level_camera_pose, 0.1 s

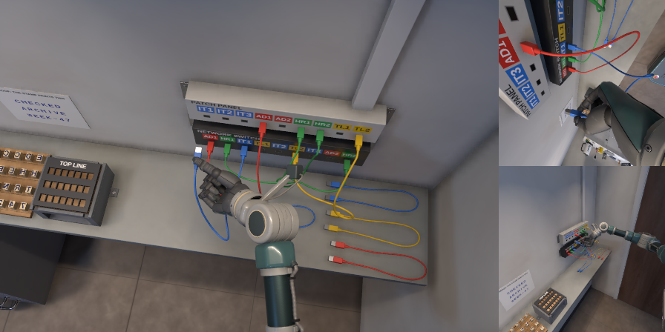R -98 887 368, -78 -5 62, 4 99 14, 2, tips 15 34 124, 16 56 126, 7 45 63, -11 43 56, -22 42 51. Base. Camera 2076, 0 93 38, 100 0 0
R475722342422495562504599514002t500500500i500500500m500500500r500500500l500500500 B500500500

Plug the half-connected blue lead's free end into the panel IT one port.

R477723352428495569499600505000t502510497i502490496
